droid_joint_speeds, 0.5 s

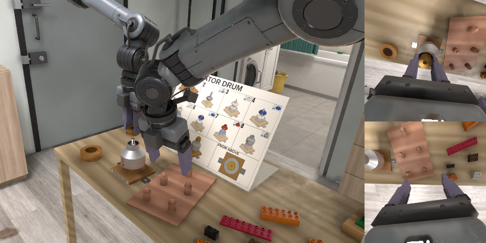R joints 51 64 -106 132 -37 -56 -60, 263 -228 173, 29 5 -96, 18 -98 0, 80. L joints 65 12 -104 94 -72 -26 -6, 341 15 147, 0 0 -100, 5 -100 0, 33. Torso joints 606. Base. Camera -156 -654 537, 67 63 -40, 70 -71 6

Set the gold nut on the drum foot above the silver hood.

[0.00, 0.00, 0.00, 0.00, 0.00, 0.00, 0.00, 0.15, -0.01, -0.07, -0.03, 0.00, 0.00, -0.01, 0.07, 0.74, -0.001, 0.000, 0.000, 0.000]
